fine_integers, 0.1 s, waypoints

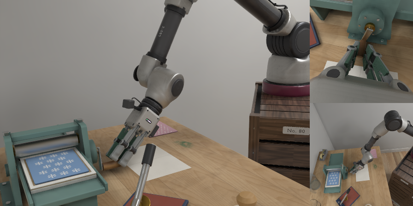R 709 466 39, 41 60 -69, 69 -70 -20, 21. Camera 339 1257 412, 30 -92 -26, -95 -30 -4
70868,46646,3940,-23809,-8656,-8746,2092

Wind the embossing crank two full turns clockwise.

68330,49567,5440,-23611,-8792,-8775,1275
